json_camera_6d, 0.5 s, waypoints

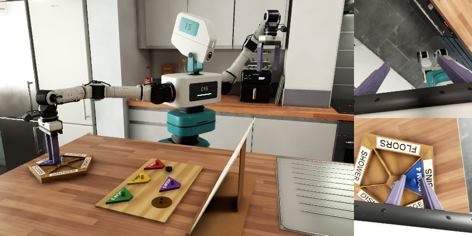R -515 170 1144, 0 97 25, -70 -18 69, 40. L 478 -261 1438, 0 97 25, -81 15 -57, 128. Base. Camera 488, 0 -97 -25
{"right": {"position": [-0.515, 0.170, 1.144], "rotation": [-0.714, 0.181, -0.676, -0.700, -0.179, 0.691], "gripper": 0.040}, "left": {"position": [0.478, -0.261, 1.438], "rotation": [0.587, 0.202, -0.784, -0.809, 0.149, -0.568], "gripper": 0.128}, "base": [0.000, 0.000, 0.000]}

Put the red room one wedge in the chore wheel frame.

{"right": {"position": [-0.489, 0.139, 1.135], "rotation": [-0.702, 0.185, -0.688, -0.712, -0.174, 0.680], "gripper": 0.040}, "left": {"position": [0.478, -0.261, 1.438], "rotation": [0.587, 0.202, -0.784, -0.809, 0.149, -0.568], "gripper": 0.128}, "base": [0.000, 0.000, 0.000]}
